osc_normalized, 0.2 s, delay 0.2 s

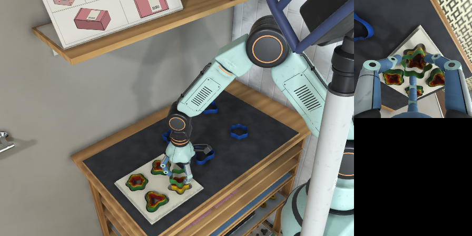R 385 259 932, 1 0 -100, -30 95 0, 56, tips 0 -36 147, 31 18 147, -31 18 147. Base. Camera -255 777 1823, 61 -49 -62, -64 -77 -3

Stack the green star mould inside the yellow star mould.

[0.000, 0.000, 0.000, 0.000, 0.000, 0.000, 0.42, 0.000, 0.000, 0.000, 0.000, 0.000, 0.000, 0.000, 0.000, 0.000, 0.000, 0.000, 0.000]
